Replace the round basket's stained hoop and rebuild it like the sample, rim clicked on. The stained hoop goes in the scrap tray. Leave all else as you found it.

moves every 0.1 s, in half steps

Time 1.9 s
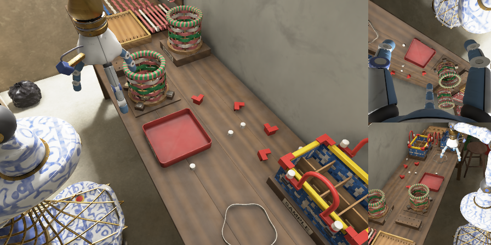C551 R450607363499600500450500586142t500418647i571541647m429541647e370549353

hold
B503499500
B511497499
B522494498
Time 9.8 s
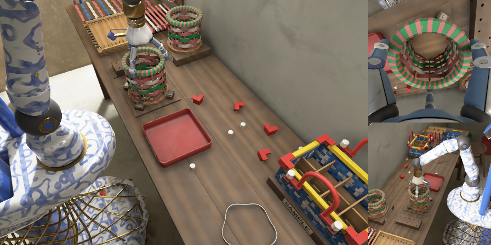C551 R454649443500600500533500595142t500415644i573543644m425544643e412553382

R500466497
R501480499499500501500
R500494500
hold
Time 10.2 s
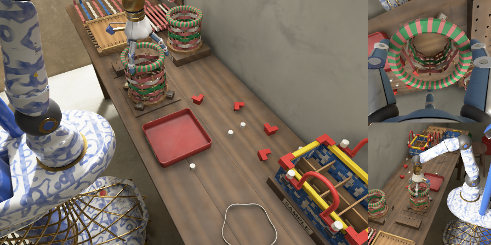C551 R455645443500600499533501595142t500415644i573543644m425544643e411552381

hold
R521500508t500537507i451470505m550468506
R543500518t500531506i458474506m543472507
R566502529t500528506i463477507m538475508
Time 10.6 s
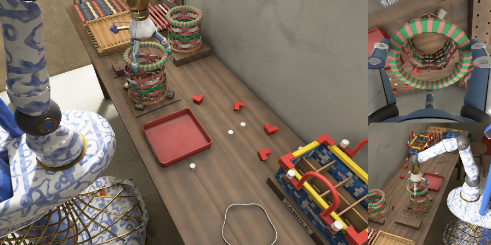C551 R459645445499600499533501595142t500415644i573543644m425544643e414553384

R583504538501500499500t500525506i467479507m535477508
R594504542t500524506i470481507m532480508
R597504542t500522506i472483507m531481508
R596504540i473484507m529481508
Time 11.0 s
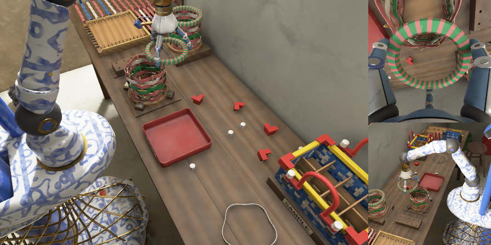C551 R478646454499600499532501595142t500414643i573542644m425543643e427562395

R597504542502500496500t500521506i474484507m528482508
R595508543i475485507m527483508
R591516542t499520506i476485507
R576544534m526483508
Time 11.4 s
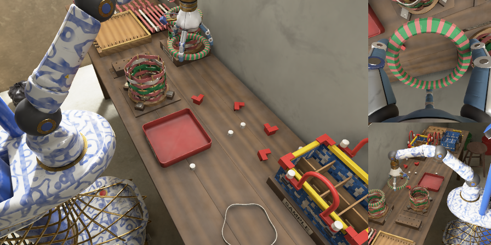C551 R499648463500600499532501595142t500413643i574542644m424543643e442578406

R557572524i477486507
R530590513m525484508
R511600506
R501602501
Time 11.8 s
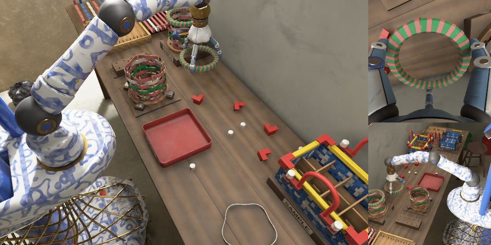C551 R507664467500600499533501595142t500413643i574542644m424542643e449590411

R499600501
R500586500
R500566500
R500546500
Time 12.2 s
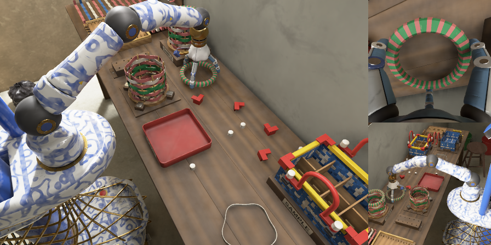C551 R507686467501600500532500595142t500413643i574542644m424542643e452596413

R500526500t499521507i478486507
R499512499
hold
hold
